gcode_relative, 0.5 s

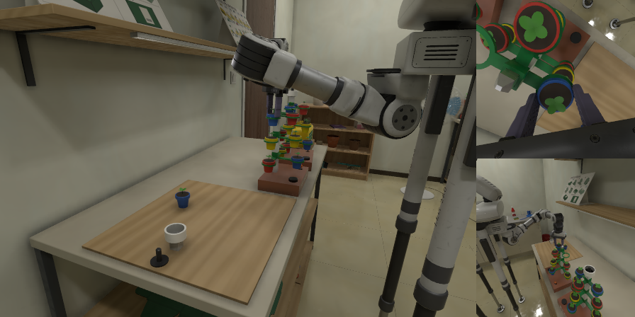R 595 -216 299, 1 0 -100, -71 71 -1, 49. Base. Camera 329 758 434, 37 -88 -30, -92 -39 1

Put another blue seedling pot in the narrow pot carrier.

G91 G1 X-0.1 Y0.0 Z-0.6 A0.0 B0.0 C0.0 S61.7
